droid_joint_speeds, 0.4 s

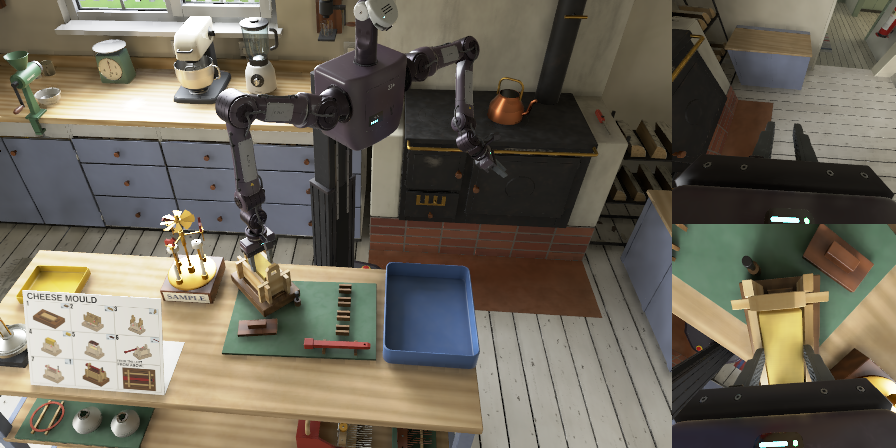R joints 15 117 -100 117 -4 -1 -89, 94 -522 134, 3 0 -100, -10 -100 0, 55. L joints 21 88 -78 122 18 -62 -73, 410 446 179, 57 50 -65, 65 -76 -1, 26. Torso joints 888. Base. Camera 1194 -1201 1409, -55 51 -66, 70 72 -2

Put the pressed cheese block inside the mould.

[0.00, -0.01, 0.00, 0.00, 0.00, -0.01, 0.00, 0.36, 0.00, 0.00, 0.00, 0.00, 0.00, 0.00, 0.00, 0.77, 0.000, 0.000, 0.000, 0.000]
